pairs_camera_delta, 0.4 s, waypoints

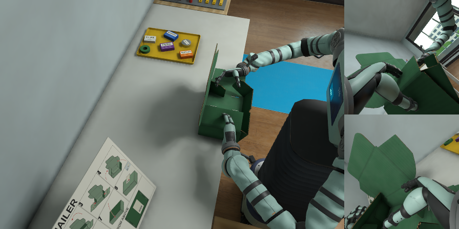R 242 -131 1249, -24 77 -59, -97 -15 20, 81, tips 13 -8 104, 18 86 105, 1 86 105. L 210 48 1128, -6 -19 98, 5 98 20, 73, tips 12 3 105, 18 -83 105, 4 -83 105. Base. Camera 1812, 1 -60 -80

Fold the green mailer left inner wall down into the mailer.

R: position x=-2 y=-5 z=-5 rotation rx=-1.9 ry=+5.7 rz=-4.4 grip=-1 thumb thumb_x=+0 thumb_y=+0 thumb_z=+0 index index_x=+0 index_y=+1 index_z=+0 middle middle_x=-7 middle_y=+2 middle_z=-1 | L: position x=-1 y=+1 z=+2 rotation rx=-0.3 ry=+0.0 rz=+0.0 grip=-1 thumb thumb_x=+1 thumb_y=+1 thumb_z=-1 index index_x=+0 index_y=+3 index_z=+1 middle middle_x=+0 middle_y=+1 middle_z=-1 | base forward=+0 left=+0 turn_left=+0.0
